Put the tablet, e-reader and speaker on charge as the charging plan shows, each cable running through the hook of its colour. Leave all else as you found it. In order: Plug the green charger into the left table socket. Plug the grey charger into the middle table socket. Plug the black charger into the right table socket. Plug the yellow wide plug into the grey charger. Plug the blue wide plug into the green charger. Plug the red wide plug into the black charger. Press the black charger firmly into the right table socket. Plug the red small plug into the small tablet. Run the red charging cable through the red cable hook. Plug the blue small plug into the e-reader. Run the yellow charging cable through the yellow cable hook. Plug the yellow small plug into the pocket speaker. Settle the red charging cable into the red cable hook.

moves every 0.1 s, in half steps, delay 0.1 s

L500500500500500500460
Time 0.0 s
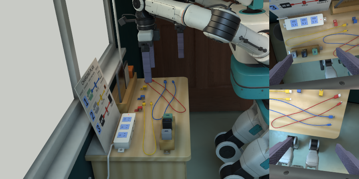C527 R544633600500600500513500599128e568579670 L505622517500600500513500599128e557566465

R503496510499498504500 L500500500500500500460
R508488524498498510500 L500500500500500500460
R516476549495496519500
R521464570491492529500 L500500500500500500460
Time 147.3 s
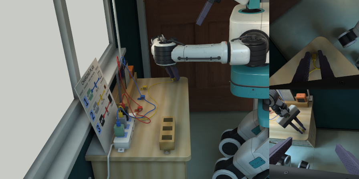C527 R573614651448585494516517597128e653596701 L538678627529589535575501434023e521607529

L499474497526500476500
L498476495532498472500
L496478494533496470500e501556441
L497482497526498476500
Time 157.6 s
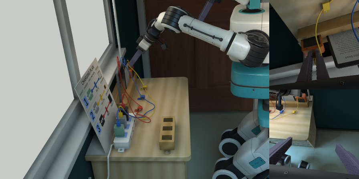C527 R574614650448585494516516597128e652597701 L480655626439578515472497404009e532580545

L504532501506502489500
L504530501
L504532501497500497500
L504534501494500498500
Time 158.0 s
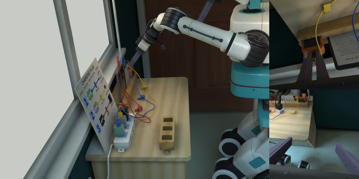C527 R574614650448585494516516597128e652597701 L480655626441579517472500404009e531580544

hold
hold
L504518501498502495513
L504506501
L504502501
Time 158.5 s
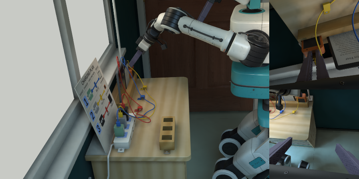C527 R574614651448585494516516597128e652597701 L480655626440578516472499404009e532580544

hold
hold
L502498501
L511486498
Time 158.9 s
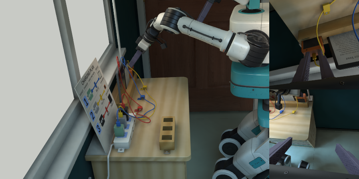C527 R574614651448585494516517597128e652597701 L480655626442580516471498404022e532580544

L521470495
L533452491
L542442486500498500496e513452482
L549448474504490495500e514450475
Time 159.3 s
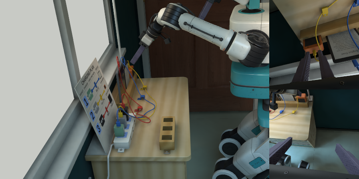C527 R573614651448585494516517597128e652597701 L486647625442579516471499404022e532576542

L548466458508480490500e509460465
L544498440515468484500
L543524426520456480500
L541536419521450478500
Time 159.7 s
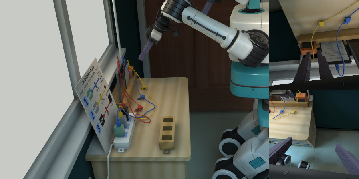C527 R573614651448585494516517597128e652597701 L496643614446583513490509401018e534567534

L539538419521450478500
L535536419521450478500e488500436
L529536417521448478500e491502433
L519534417519448477500e490510430
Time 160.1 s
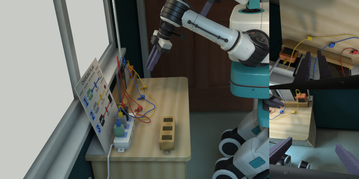C527 R573614651448585494516517597128e652597701 L505650596455589509530525408018e531567520

L507534415517448479500e491516428
L494530414514446480500e493520429
L483528414512446481500e497522430
L474528415512446481500e500524432
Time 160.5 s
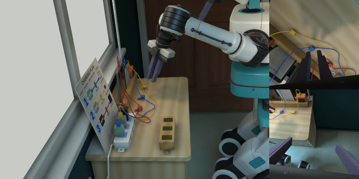C527 R573614651448585494516517597128e652596701 L505657577467594506568528432018e529570504

L468526415511446483500e504526433
L464524414509446482500e507528436
L463526417509448482500e509528442
L460536431508458486500
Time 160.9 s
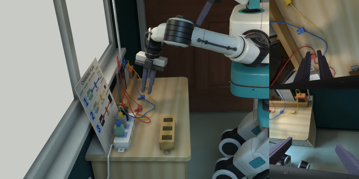C527 R573614651448585494516517597128e652597701 L498663558479598502592521468018e530576488

L458544448504470491500
L465540469501484496500
L475530488
L488516498
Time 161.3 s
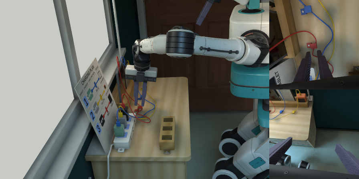C527 R573614651448585494516517597128e652597701 L489671549485599502598515487018e530582482

hold
L500500500500500500500
hold
L499502502
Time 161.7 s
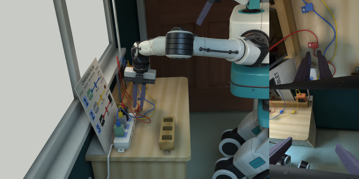C527 R573614651448585494516517597128e652597701 L489673548485599502598515487018e529583482

L499516502499500497500
L498532499500500494500e488532504
L498538499500500496500
L496532499499500497500
